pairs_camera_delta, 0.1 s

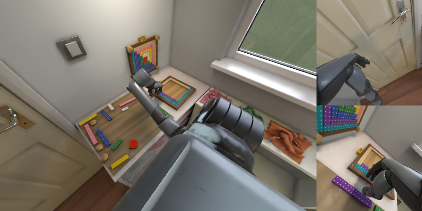R -26 -77 795, -3 67 74, 66 -54 52, 29, tips 17 24 124, 26 70 124, 6 70 125, -13 40 66. L -644 374 216, 0 63 78, 77 50 -40, 96, tips 17 13 122, 29 -106 123, 6 -107 125, -18 -107 121. Base. Head -50 51. Camera 639, 0 -63 -78

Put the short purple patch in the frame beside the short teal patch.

R: position x=-27 y=+15 z=+0 rotation rx=+2.0 ry=+1.2 rz=-1.0 grip=+1 thumb thumb_x=+0 thumb_y=+0 thumb_z=+0 index index_x=+0 index_y=+0 index_z=+0 middle middle_x=+0 middle_y=+0 middle_z=+0 ring ring_x=+0 ring_y=+1 ring_z=-1 | L: position x=+0 y=+0 z=+0 | base forward=+0 left=+0 turn_left=+0.0 | head pan=+0.1 tilt=+0.0
